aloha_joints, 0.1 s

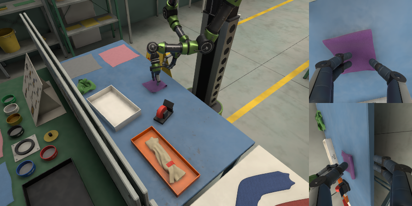R joints -78 -32 101 -94 -79 -69, 327 -85 52, 76 0 -65, -65 1 -76, 59, tips 0 -38 145, 12 38 146, -12 37 147. L joints -33 16 80 -39 -103 -83, 508 24 58, 0 -1 -100, 33 94 -1, 39, tips 0 29 146, 12 -28 147, -12 -28 147. Torso joints 698. Base. Camera 1140 888 944, -40 -57 -72, -80 60 -3
[-0.573, 0.271, 1.392, -0.688, -1.792, -1.446, 0.31, 0.000, 0.029, 0.146, 0.012, -0.028, 0.147, -0.012, -0.028, 0.147, -1.358, -0.552, 1.760, -1.636, -1.375, -1.202, 0.47, 0.000, -0.038, 0.145, 0.012, 0.038, 0.146, -0.012, 0.037, 0.147, 0.698, 0.000, 0.000, 0.000]

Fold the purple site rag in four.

[-0.587, 0.283, 1.331, -0.687, -1.797, -1.364, 0.31, 0.000, 0.028, 0.146, 0.012, -0.027, 0.147, -0.012, -0.027, 0.147, -1.564, -0.455, 1.542, -1.673, -1.614, -1.087, 0.47, 0.000, -0.038, 0.145, 0.012, 0.038, 0.146, -0.012, 0.038, 0.147, 0.697, 0.000, 0.000, 0.000]
